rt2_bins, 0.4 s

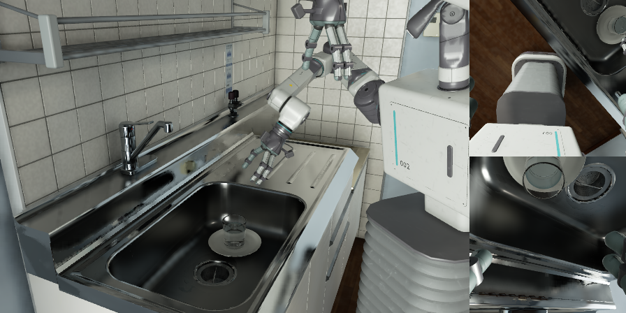R 443 -380 270, 61 -6 -79, 10 100 0, 104, tips 0 -61 146, 12 60 147, -12 60 147. L 411 -61 636, 0 0 -100, 0 -100 0, 126, tips 0 75 145, 12 -74 147, -12 -74 147. Camera 889 688 759, -32 -88 -35, -94 34 0

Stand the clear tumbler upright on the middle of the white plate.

1 128 128 128 128 128 128 45 128 128 128 128 128 128 128 128 128 128 128 128 128 128 128 0 128 128 128 128 128 128 128 128 128
